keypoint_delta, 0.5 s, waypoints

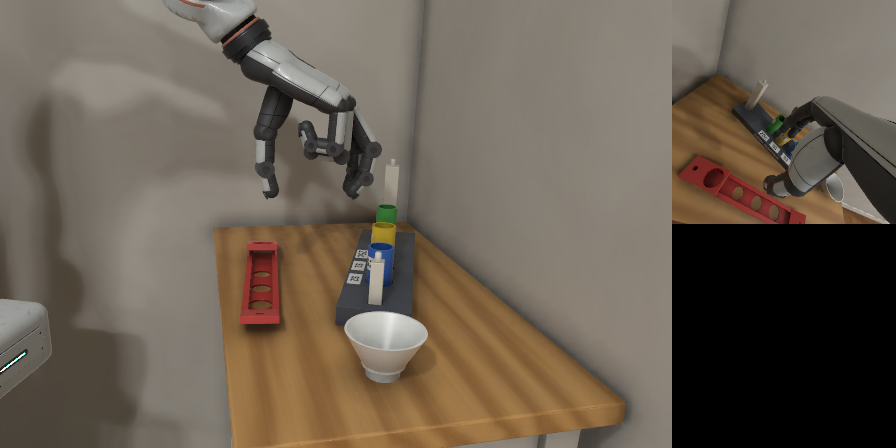R -27 170 755, 4 100 1, 99 -4 14, 91, tips 21 10 177, 34 122 178, 9 123 178, -14 57 94, -30 56 85. Camera 313, 1 29 96, 100 -4 0

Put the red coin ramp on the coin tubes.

R437564482518498504473503492t500511500i500486500m500487500r500500500l500500500
